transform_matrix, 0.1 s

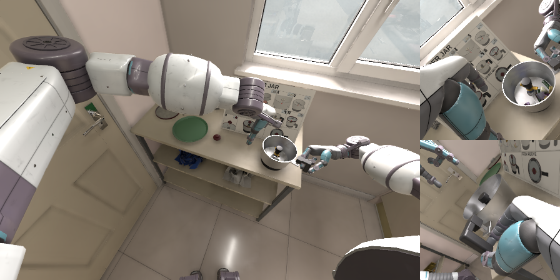R 447 -472 887, -65 71 -26, 76 63 -17, 3, tips 23 42 153, 24 76 154, 9 56 79. L 545 -233 1041, 0 0 -100, -70 72 0, 67, tips 21 2 154, 21 -118 154, 9 -54 93. Base. Camera 130 -6 1523, 63 -5 -78, -7 -100 0
right matrix: -0.046 0.755 -0.654 0.447 0.305 0.634 0.711 -0.472 0.951 -0.167 -0.259 0.887; gripper: 0.003; thumb: 0.023 0.042 0.153; index: 0.024 0.076 0.154; middle: 0.009 0.056 0.079
left matrix: -0.717 -0.697 0.003 0.545 -0.697 0.717 0.002 -0.233 -0.004 0.000 -1.000 1.041; gripper: 0.067; thumb: 0.021 0.002 0.154; index: 0.021 -0.118 0.154; middle: 0.009 -0.054 0.093
base: 0.000 0.000 0.000

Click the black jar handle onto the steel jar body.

right matrix: -0.055 0.757 -0.651 0.447 0.298 0.635 0.713 -0.472 0.953 -0.154 -0.260 0.885; gripper: 0.000; thumb: 0.026 0.067 0.144; index: 0.028 0.050 0.144; middle: 0.009 0.056 0.078
left thumb: 0.022 0.001 0.153; index: 0.022 -0.117 0.155
